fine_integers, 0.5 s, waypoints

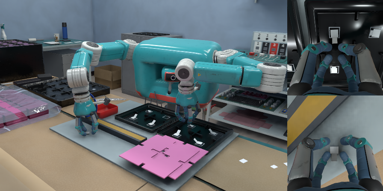R 604 -104 773, -9 10 -99, 99 -9 -10, 32, tips 0 -22 123, 23 0 123, 0 23 123, -23 0 123. L 362 206 808, -21 4 -98, -56 81 16, 22, tips 0 18 123, 18 0 123, 0 -17 123, -18 0 123. Base. Camera 1293 535 1219, -82 -48 -31, -51 86 2
60432,-10427,77267,-22215,-20223,-36,3240,0,-2247,12329,2287,0,12294,0,2333,12307,-2303,0,12282,36238,20609,80780,8919,-28087,-1592,2186,0,1784,12293,1762,0,12331,0,-1742,12287,-1769,0,12278,0,0,0

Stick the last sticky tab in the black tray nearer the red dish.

60354,-10421,77044,-22099,-20325,-1,1706,0,-1297,12329,1425,0,12299,0,1619,12323,-1581,0,12282,36225,20628,80760,8920,-28089,-1593,2181,0,1781,12204,1711,0,12261,0,-1775,12300,-1802,0,12291,-43,8,-10
